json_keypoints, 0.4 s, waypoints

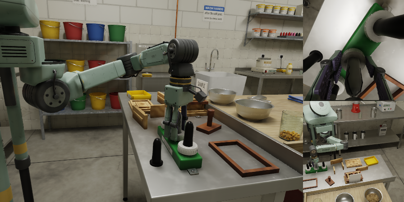R 597 -218 942, 0 0 -100, 92 40 0, 52. Base. Camera 278 -715 1193, 40 88 -26, 91 -41 4
{"arm": {"points": [596.7, -217.5, 1061.9, 564.5, -232.0, 941.8, 630.1, -203.2, 942.0]}, "base": [0.0, 0.0, 0.000]}

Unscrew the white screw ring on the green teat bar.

{"arm": {"points": [596.4, -218.2, 1061.9, 577.5, -243.0, 941.9, 616.1, -193.9, 941.9]}}
